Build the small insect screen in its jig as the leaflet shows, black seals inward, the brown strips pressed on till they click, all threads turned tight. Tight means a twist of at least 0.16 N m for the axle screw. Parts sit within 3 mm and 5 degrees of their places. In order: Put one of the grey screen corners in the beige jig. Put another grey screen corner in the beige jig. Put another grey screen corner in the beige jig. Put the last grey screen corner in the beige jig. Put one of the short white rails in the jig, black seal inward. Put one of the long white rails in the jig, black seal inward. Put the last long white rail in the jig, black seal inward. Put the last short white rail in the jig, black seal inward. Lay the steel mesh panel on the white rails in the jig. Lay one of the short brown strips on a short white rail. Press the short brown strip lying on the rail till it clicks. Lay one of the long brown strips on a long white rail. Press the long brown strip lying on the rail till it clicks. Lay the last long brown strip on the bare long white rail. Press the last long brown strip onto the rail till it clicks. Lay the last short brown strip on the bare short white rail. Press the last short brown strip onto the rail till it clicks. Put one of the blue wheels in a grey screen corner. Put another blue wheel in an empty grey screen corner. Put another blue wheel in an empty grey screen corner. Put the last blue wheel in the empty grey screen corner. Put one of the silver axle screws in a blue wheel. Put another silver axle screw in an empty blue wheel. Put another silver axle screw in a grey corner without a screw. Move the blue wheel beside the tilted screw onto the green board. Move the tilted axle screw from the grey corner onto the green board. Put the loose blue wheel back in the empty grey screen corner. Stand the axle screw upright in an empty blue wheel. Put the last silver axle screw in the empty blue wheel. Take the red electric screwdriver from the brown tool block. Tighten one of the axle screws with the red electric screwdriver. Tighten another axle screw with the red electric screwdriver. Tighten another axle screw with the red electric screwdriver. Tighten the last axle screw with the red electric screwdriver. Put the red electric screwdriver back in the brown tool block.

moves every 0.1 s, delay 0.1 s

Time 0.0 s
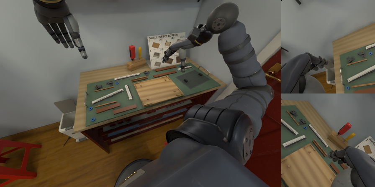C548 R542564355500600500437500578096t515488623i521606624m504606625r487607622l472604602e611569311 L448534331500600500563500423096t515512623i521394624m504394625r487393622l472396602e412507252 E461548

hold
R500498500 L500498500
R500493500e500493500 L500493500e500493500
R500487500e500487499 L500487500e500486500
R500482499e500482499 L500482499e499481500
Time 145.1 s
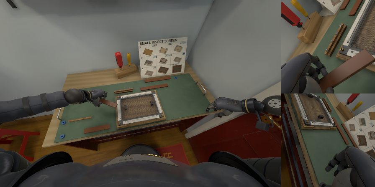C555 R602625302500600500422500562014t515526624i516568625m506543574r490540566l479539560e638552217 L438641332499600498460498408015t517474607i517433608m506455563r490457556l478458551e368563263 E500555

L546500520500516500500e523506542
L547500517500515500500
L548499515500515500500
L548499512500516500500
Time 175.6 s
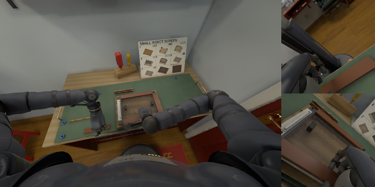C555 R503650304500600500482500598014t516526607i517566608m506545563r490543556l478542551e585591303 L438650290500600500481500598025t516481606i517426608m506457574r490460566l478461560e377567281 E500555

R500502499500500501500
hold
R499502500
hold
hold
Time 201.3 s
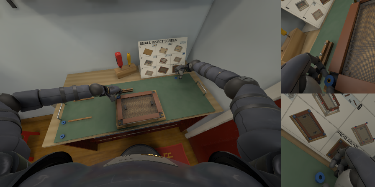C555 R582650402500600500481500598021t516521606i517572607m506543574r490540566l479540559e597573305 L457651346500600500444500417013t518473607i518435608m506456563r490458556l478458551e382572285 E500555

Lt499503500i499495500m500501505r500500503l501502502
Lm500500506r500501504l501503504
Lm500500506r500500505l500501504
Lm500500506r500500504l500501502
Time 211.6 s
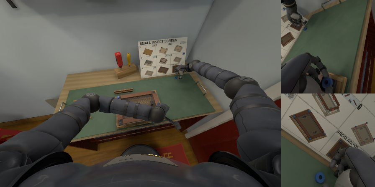C555 R582650402500600500481500598021t516521606i517572607m506543574r490540566l479540559e597573305 L537650309500600500444500417010t517471607i518437608m507455562r490457556l478458551e443598303 E500555

hold
L498500500
Lt501496498
L499500499
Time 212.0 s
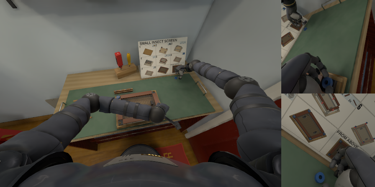C555 R582650402500600500481500598021t516521606i517572607m506543574r490540566l479540559e597573305 L536650309500600500444500417010t517471607i518437608m507455562r490457556l478458551e442598303 E500555

L500500499
L501500500
L501501500
L500501500
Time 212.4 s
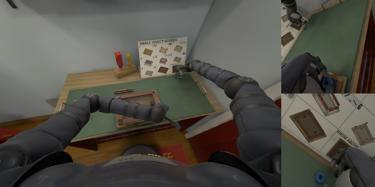C555 R582650402500600500481500598021t516521606i517572607m506543574r490540566l479540559e597573305 L536650309500600500444500417010t518471607i518437608m507455562r490457556l478458551e442598303 E500555

hold
hold
L500502500
L500504500
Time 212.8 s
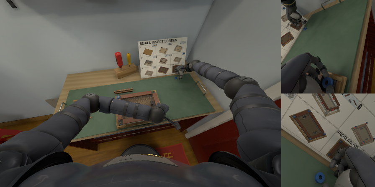C555 R582650402500600500481500598021t516521606i517572607m506543574r490540566l479540559e597573305 L536650309500600500444500417010t518471607i518437608m507455562r490457556l478458551e442598303 E500555

hold
hold
hold
Lt500498499i500504498
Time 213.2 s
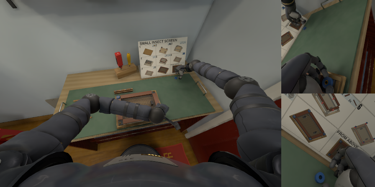C555 R582650402500600500481500598021t516521606i517572607m506543574r490540566l479540559e597573305 L536651309500600500444500417010t518471607i518437608m507455562r490457556l478458551e442599303 E500555

Lt501500500i500501500
Lt500502500i500498500
Lt499503500i500497500
Lt499505501i500496500
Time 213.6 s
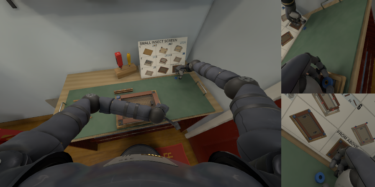C555 R582650402500600500481500598021t516521606i517572607m506543574r490540566l479540559e597573305 L536651309500600500444500417012t518472607i518435609m507455562r490457556l478458551e442599303 E500555

Lt499504500i499495500m500501503r500501502l500501501
Li499497499m500501506r500500504l501502505
Lt500500499r500501504l500501504
R500504499 L500496500m500500506r500503504l501502504
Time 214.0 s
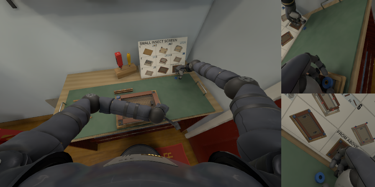C555 R582650402500600500481500598021t516521606i517572607m506543574r490540566l479540559e597573305 L536651309500600500444500417018t517476607i517431608m507456567r490457559l479460553e442599303 E500555

R500512499 L500488500m500500506r500502504l500501504
R499517499 L500480500r500501505l500501504e502490507
R499515500 L500475500m500500503
R500510500 L500480500
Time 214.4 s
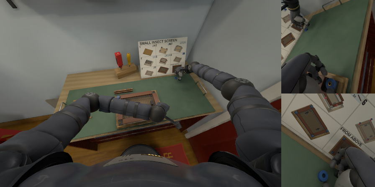C555 R582655402500600500481500598021t516521606i517572607m506543574r490540566l479540559e594577305 L536645309500600500444500417018t517476606i517431608m507456573r490460564l478461558e443595305 E500555

R500507500 L500490500l501500501
R500504500
hold
hold
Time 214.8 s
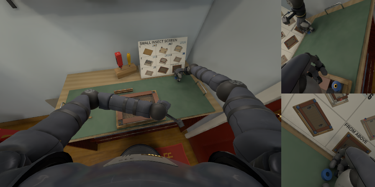C555 R582658402500600500481500598021t516521606i517572607m506543574r490540566l479540559e593578305 L537641309500600500444500417017t517476606i517431608m507456574r490460566l479461559e443594306 E500555

hold
Rt501504500i501495500
hold
Ri500495500
Rt500502500i500495500
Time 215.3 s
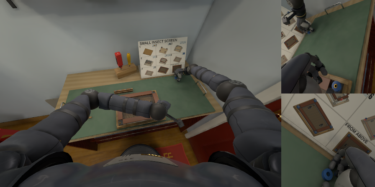C555 R582658402500600500481500598016t517525606i517568607m506543574r490540566l479540559e593578305 L537641309500600500444500417017t517476606i517431608m507456574r490460566l479461559e443594306 E500555

Rt500502500i500495500
Rt500503500i501495500
Rt500503500i500495500
Rt500499500i500499500
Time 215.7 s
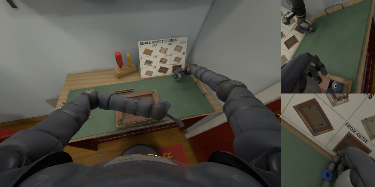C555 R582658402500600500481500598011t517527606i518563608m506543574r490540566l479540559e593578305 L537641309500600500444500417017t517476606i517431608m507456574r490460566l479461559e443594306 E500555

Rt500502499i500498498m500500499r500500498l500500499
Rt501504498i501497497m500500497r500500497l500500497
L489499506500497500500
Rt500504499i501495499m500500497r500500497l501500497 L469498516500492500500
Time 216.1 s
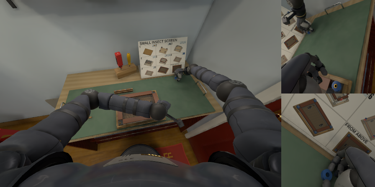C555 R582658402500600500481500598009t518529606i518563607m506544572r490540564l479540558e593578305 L536641310500600500444500417017t517476606i517431608m507456574r490460566l479461559e443594306 E500555

R500495500m500500497r500500497 L455498521500489500500e461495498
R499487500m500500497l501501498 L450497520500488500500e458493496
R496478498500498500500i501494497m500500497r500500497l500500498 L450497518500487500500e458494493
R492471493500493500500t500503498m500500497l500500498e521477496 L450497516500487500500e459494491
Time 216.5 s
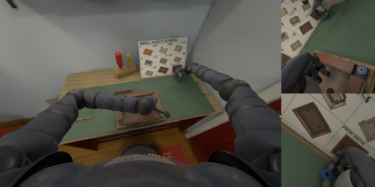C555 R582653401500600500480500598008t518529607i518563608m506544568r490540560l479540554e597575305 L514640319501600500462500408017t517476606i517431608m507456574r490460566l479461560e423592303 E500555

R482473484500488500500i501493497m500500497r500501497l500500498 L449497514500487501500e459493488
R468480475500485500500t500504498m500500497l500501498 L448497513500486501500e460492486
R459489469500483500500r500501498 L448497512500486500500e461491483
R456496467499482500500m500501498l500501499 L448497510500486500500e462490481
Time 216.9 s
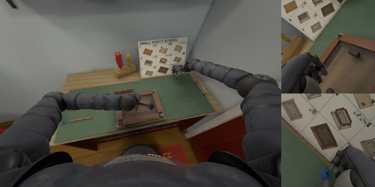C555 R569644392501600501460500592008t518529607i518563608m506544564r490541558l479541552e606566301 L491639325500600500482500402017t517476606i517431608m507456574r490460566l479461560e405589297 E500555

R456499467499482501500r499501499l500501499 L448497508500486500500e463489479
R456500467499483501500m500501499 L448497506500486500500e464488477
R456500467500483500500 L448497504499486501500e466488475
R456499467500483500500r500501499 L447497502500486501500e468486473
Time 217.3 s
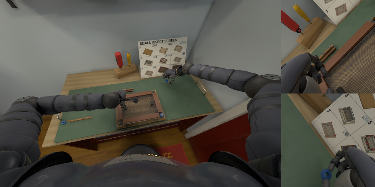C555 R550644377501600500437500578009t518529607i518563608m506545563r490542557l478542551e608564300 L468637328500600500503500400017t517476606i517431608m507456574r490460566l479461560e389584287 E500555

R457499468499483501500 L447497500500486500500e469484471
R459500469499484501500 L447497498500486500500e471483469
R465502473500486500500 L448497495500486501500e473481469
R475504480500490500500 L449497493500485501500
